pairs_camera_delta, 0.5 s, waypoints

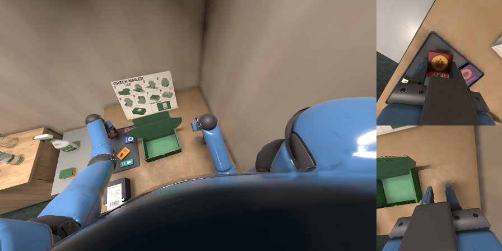R 53 4 752, -14 8 99, 95 -27 15, 32. L -550 57 904, -12 38 92, 72 -60 34, 54. Base. Camera 869, 0 -49 -87

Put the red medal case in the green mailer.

R: position x=+0 y=+0 z=+0 | L: position x=+0 y=-14 z=-26 rotation rx=-0.1 ry=+0.1 rz=+0.0 grip=-11
